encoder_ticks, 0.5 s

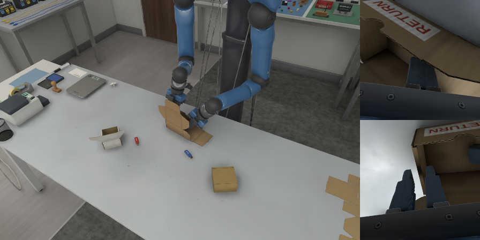R joints -36 -4 120 -13 -109 28, 383 -56 76, 22 -10 -97, -3 99 -11, 20. L joints -12 -17 114 31 -73 15, 387 38 18, 28 -56 -78, -2 81 -59, 0. Torso joints 636. Base. Camera 1105 704 992, -52 -51 -68, -66 75 -6
1642,2004,3416,1902,808,2369,20,1910,1855,3340,2398,1223,2224,0,636,0,0,2048

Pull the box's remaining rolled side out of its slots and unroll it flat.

1637,2007,3388,1890,819,2372,20,1912,1859,3311,2405,1240,2211,0,635,0,0,2048
